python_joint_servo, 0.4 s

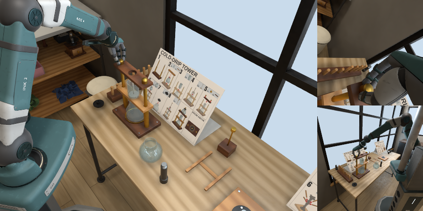R joints -76 26 102 14 -12, 193 586 310, 13 -1 -99, 7 100 0, 15, tips 14 28 123, 21 57 126, 3 59 125. Torso joints 677. Base. Camera 529 -365 993, -12 71 -70, 99 16 0
arm.servo_j([-1.334, 0.458, 1.779, 0.244, -0.213])
arm.gripper.move(0.015)
arm.move_thumb(0.014, 0.028, 0.123)
arm.move_index(0.021, 0.057, 0.126)
arm.move_middle(0.003, 0.059, 0.125)
torso.move(0.677)
base.move(0.000, 0.000, 0.000)

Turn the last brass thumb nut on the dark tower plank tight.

arm.servo_j([-1.309, 0.459, 1.781, 0.257, 0.103])
arm.gripper.move(0.001)
arm.move_thumb(0.019, 0.063, 0.108)
arm.move_index(0.019, 0.030, 0.112)
arm.move_middle(0.005, 0.045, 0.118)
